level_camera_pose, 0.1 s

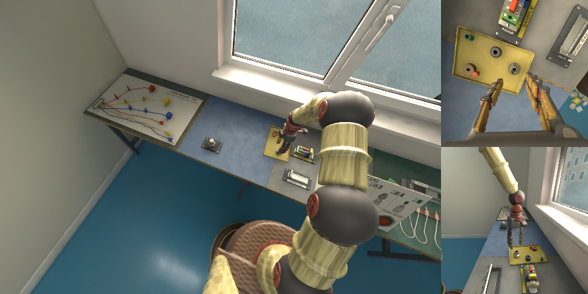R 358 951 503, 0 100 -1, 4 -1 -100, 56. Camera 1050, 0 89 46, 100 0 0
R590738376500600499504499400056

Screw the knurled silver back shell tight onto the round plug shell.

R593742375500600499516499401056
